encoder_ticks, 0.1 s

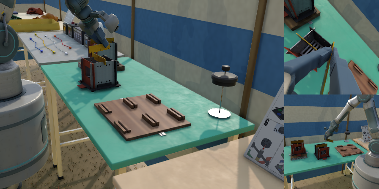R joints -45 19 123 103 -10 77, 468 373 1078, 53 28 -80, 63 -77 15, 2. Torso joints 253. Camera 194 -995 1369, 30 88 -37, 95 -32 3
1539,2262,3451,3218,1931,2919,2,253

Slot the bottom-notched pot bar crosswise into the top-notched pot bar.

1494,2290,3397,3281,1859,2993,0,253
